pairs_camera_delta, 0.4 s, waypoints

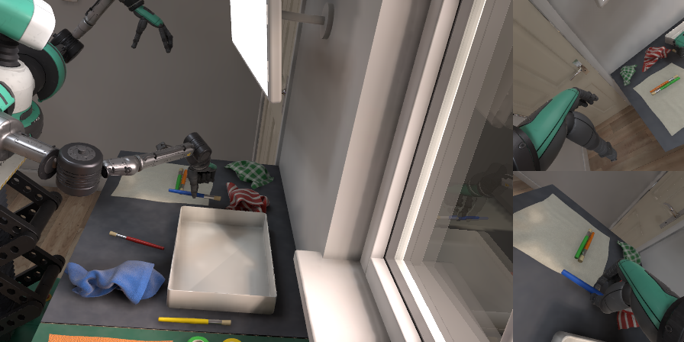R -185 63 1512, -11 89 44, 8 -43 90, 2, tips 16 35 124, 16 59 126, 7 45 62, -10 43 56, -22 42 51. L -365 -430 1733, -13 89 44, -99 -10 -10, 96, tips 15 12 123, 21 -106 124, 4 -106 125, -13 -107 122, -28 -104 102. Base. Camera 808, 13 -89 -44

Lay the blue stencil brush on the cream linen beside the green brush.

R: position x=-28 y=-53 z=+46 rotation rx=+7.1 ry=+24.4 rz=+8.9 grip=-2 thumb thumb_x=+1 thumb_y=+9 thumb_z=-3 index index_x=+1 index_y=-10 index_z=-3 middle middle_x=+0 middle_y=+0 middle_z=+0 ring ring_x=+0 ring_y=+0 ring_z=+0 little little_x=+1 little_y=-1 little_z=+1 | L: position x=+0 y=+0 z=+0 | base forward=+0 left=+0 turn_left=+0.0
